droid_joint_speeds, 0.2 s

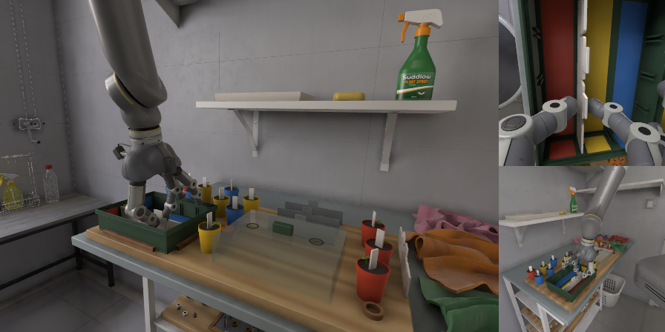R joints -18 24 25 135 -32 15 27, 371 298 69, 11 18 -98, 80 57 20, 9, tips 0 -17 175, 30 99 174, 0 15 178, -30 99 174. Torso joints 752. Base. Camera 326 -269 294, 42 89 -19, 91 -42 3

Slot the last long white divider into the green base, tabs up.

[0.00, 0.00, 0.00, 0.00, 0.00, 0.00, 0.00, 0.91, 0.000, -0.009, 0.005, 0.000, 0.027, -0.022, 0.000, 0.005, 0.000, 0.000, 0.027, -0.022, 0.000, 0.000, 0.000, 0.00]
